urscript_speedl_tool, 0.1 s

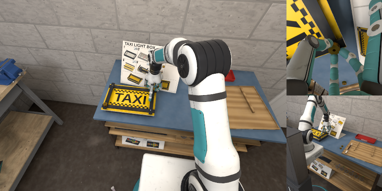R 67 708 590, 0 100 0, 100 0 6, 21, tips 0 -18 146, 93 -30 144, 11 15 146, -11 15 146, -92 -30 144. Base. Head 8 53. Camera 796, 0 80 60, 100 0 0

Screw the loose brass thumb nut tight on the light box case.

speedl(in_tool([0.000, 0.000, 0.000, 0.00, 0.00, -1.49]), a=5)
rq_move(221)
set_thumb([0.000, 0.000, 0.000])
set_index([0.000, 0.000, 0.000])
set_middle([0.001, 0.021, 0.001])
set_ring([-0.011, 0.010, 0.001])
set_little([0.000, 0.000, 0.000])
set_base([0.000, 0.000, 0.00])
set_head([0.00, 0.00])
